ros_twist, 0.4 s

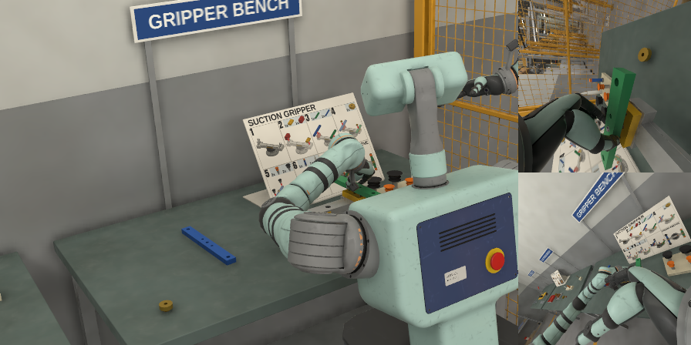R 288 -288 412, -19 97 -12, 93 14 -34, 81, tips 13 -10 103, 18 89 104, 3 89 105. L 571 -203 126, 62 0 -78, -1 100 0, 13, tips 12 -22 105, 12 -57 105, 5 -38 53. Base. Camera -855 833 845, 83 -43 -36, -49 -87 -7

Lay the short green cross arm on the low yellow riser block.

right_twist: {linear: {x: 0.000, y: 0.000, z: 0.000}, angular: {x: 0.00, y: 0.00, z: 0.00}}
right_gripper: {position: 0.081}
right_thumb: {thumb_x: 0.000, thumb_y: 0.000, thumb_z: 0.000}
right_index: {index_x: 0.000, index_y: 0.000, index_z: 0.000}
right_middle: {middle_x: 0.000, middle_y: 0.000, middle_z: 0.000}
left_twist: {linear: {x: -0.001, y: -0.001, z: -0.025}, angular: {x: 0.00, y: 0.00, z: 0.00}}
left_gripper: {position: 0.000}
left_thumb: {thumb_x: 0.000, thumb_y: 0.000, thumb_z: 0.000}
left_index: {index_x: 0.000, index_y: 0.000, index_z: 0.000}
left_middle: {middle_x: 0.000, middle_y: 0.000, middle_z: 0.000}
cmd_vel: {linear: {x: 0.000, y: 0.000}, angular: {z: 0.000}}
